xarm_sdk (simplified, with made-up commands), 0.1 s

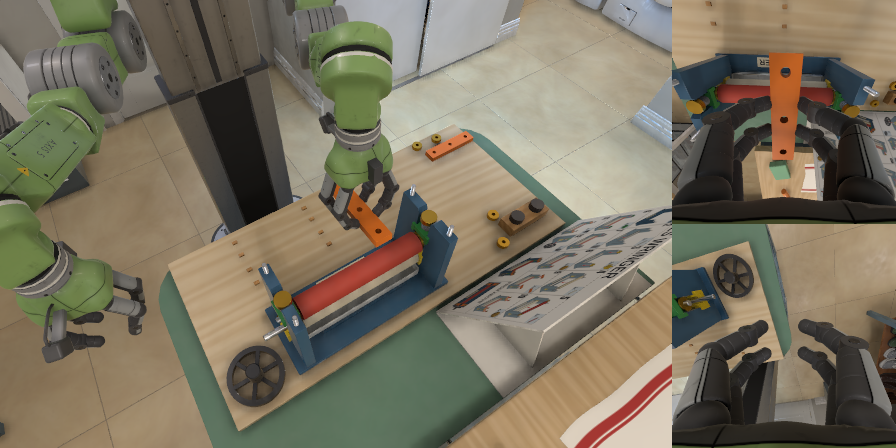R 516 -357 263, 0 0 -100, -20 -98 0, 33, tips 18 -25 147, 18 24 146, -18 24 147, -18 -24 146. L 539 34 269, 8 -1 -100, -1 100 -1, 23, tips 19 20 145, 18 -19 144, -18 -19 145, -18 20 145. Base. Camera 851 -181 800, -48 26 -83, 51 86 -3
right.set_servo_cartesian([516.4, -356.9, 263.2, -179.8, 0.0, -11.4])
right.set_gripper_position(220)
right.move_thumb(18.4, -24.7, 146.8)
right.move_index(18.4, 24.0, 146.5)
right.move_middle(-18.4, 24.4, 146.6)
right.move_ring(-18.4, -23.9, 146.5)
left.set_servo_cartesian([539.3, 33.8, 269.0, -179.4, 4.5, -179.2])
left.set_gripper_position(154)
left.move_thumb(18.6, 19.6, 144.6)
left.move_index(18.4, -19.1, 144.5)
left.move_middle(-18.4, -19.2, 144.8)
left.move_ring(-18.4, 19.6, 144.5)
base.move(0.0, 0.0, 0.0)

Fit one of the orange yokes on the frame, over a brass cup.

right.set_servo_cartesian([516.5, -357.1, 263.1, -179.7, 0.1, -11.4])
right.set_gripper_position(219)
right.move_thumb(18.4, -24.3, 147.0)
right.move_index(18.4, 24.3, 146.5)
right.move_middle(-18.4, 24.7, 146.7)
right.move_ring(-18.4, -24.2, 146.5)
left.set_servo_cartesian([551.6, -22.3, 266.1, -179.3, 3.3, -179.2])
left.set_gripper_position(53)
left.move_thumb(18.5, -14.0, 125.2)
left.move_index(18.4, 27.1, 112.8)
left.move_middle(-18.4, 28.1, 112.2)
left.move_ring(-18.4, -27.2, 112.9)
base.move(0.1, 0.1, 0.0)
